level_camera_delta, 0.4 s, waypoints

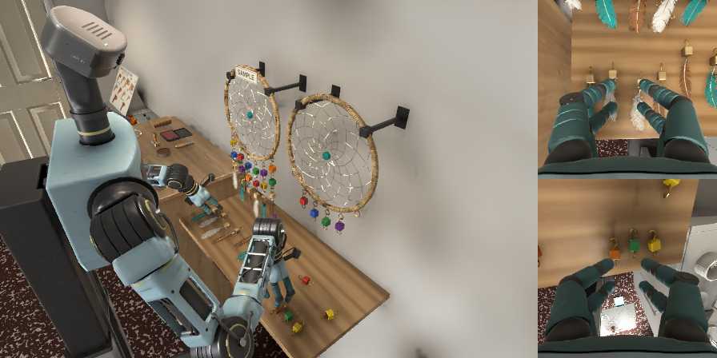R 18 788 608, 11 98 -16, 52 -19 -83, 34, tips 18 -25 131, 19 25 131, -19 25 131, -19 -25 131. L -217 776 1008, 43 84 32, 57 2 -82, 29, tips 19 23 131, 19 -23 131, -19 -22 131, -19 22 131. Base. Camera 874, 0 54 84, 100 1 0

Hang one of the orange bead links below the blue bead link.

R496550494494497506501t500499500i500500500m500500500r500500500 L500500500500500500501t500500501i500500500m500500500r500500500 B500500500
